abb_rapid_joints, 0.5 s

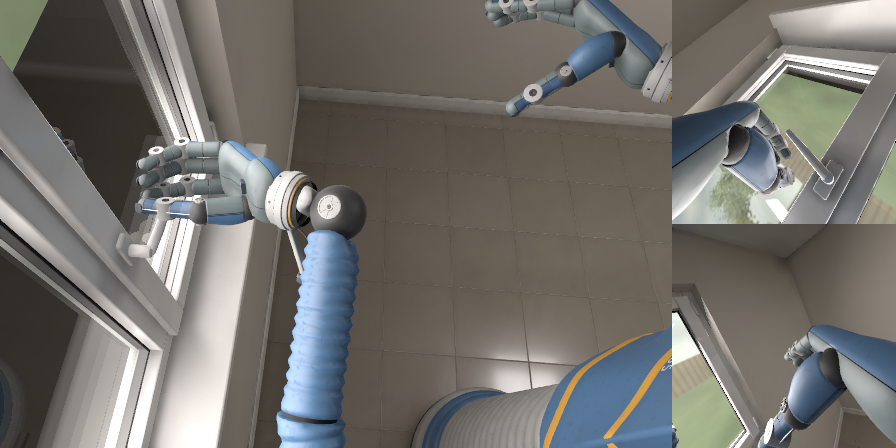R joints 146 43 50 136 33 59 -13, 672 -94 1664, 59 64 -49, 80 -53 27, 154, tips 26 -17 196, 37 167 199, 7 168 200, -22 168 194. L joints 70 45 121 100 7 79 135, 884 494 1552, 52 85 3, -77 45 45, 20, tips 27 -52 198, 37 -98 200, 7 -98 199, -22 -99 194. Torso joints 615. Camera 393 571 2264, 33 -34 -88, -66 -75 4
T_ROB_R: MoveAbsJ [145.8,42.8,50.5,135.7,32.5,58.9,-12.9], vmax, fine, tool0;
T_ROB_R: g_MoveTo 153.6;
T_ROB_R: Set_thumb [26.3,-17.3,196.4];
T_ROB_R: Set_index [37.1,167.0,198.5];
T_ROB_R: Set_middle [7.0,167.9,199.6];
T_ROB_R: Set_ring [-22.1,168.4,193.7];
T_ROB_L: MoveAbsJ [70.2,45.4,121.2,99.7,7.2,79.1,134.8], vmax, fine, tool0;
T_ROB_L: g_MoveTo 20.2;
T_ROB_L: Set_thumb [26.7,-51.8,198.3];
T_ROB_L: Set_index [36.8,-97.7,199.9];
T_ROB_L: Set_middle [7.3,-98.1,199.2];
T_ROB_L: Set_ring [-21.7,-98.7,193.6];
Set_torso [614.8];

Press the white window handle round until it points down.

T_ROB_L: MoveAbsJ [69.4,45.7,119.7,99.7,6.1,79.1,134.1], vmax, fine, tool0;
T_ROB_L: g_MoveTo 20.7;
T_ROB_L: Set_thumb [26.7,-51.9,198.3];
T_ROB_L: Set_index [36.8,-97.8,200.0];
T_ROB_L: Set_middle [7.3,-98.0,200.2];
T_ROB_L: Set_ring [-21.7,-98.5,193.5];
